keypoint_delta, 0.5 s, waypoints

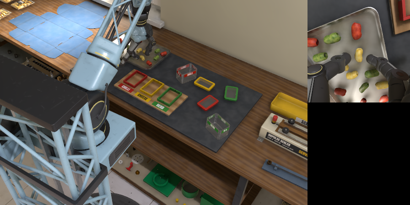R -62 1068 1432, 2 100 1, -86 2 -50, 33, tips 0 -29 176, 30 124 157, 0 27 178, -30 124 157. Base. Camera 1119, 0 70 71, 100 0 0

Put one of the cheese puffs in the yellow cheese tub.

R500515499497499498504499503t500503500i500500500m500498500r500500500 B500500500
